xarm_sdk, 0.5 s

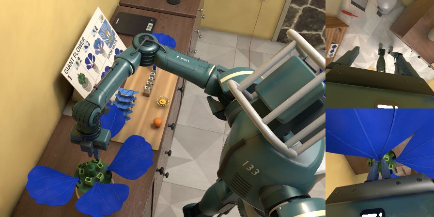R 502 -190 246, 0 -1 -100, -91 42 0, 11. L 407 235 298, 0 0 -100, 0 -100 0, 110. Base. Camera 467 447 1242, -17 -61 -78, -98 21 5
right.set_servo_cartesian([501.9, -190.4, 245.5, -179.8, -0.4, -115.1])
right.set_gripper_position(87)
left.set_servo_cartesian([407.1, 234.8, 297.5, 180.0, -0.1, 0.0])
left.set_gripper_position(850)
base.move(0.0, 0.0, 0.0)

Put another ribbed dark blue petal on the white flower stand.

right.set_servo_cartesian([501.0, -191.4, 233.0, -178.6, -0.5, -115.1])
right.set_gripper_position(68)
base.move(-0.1, 0.1, 0.0)
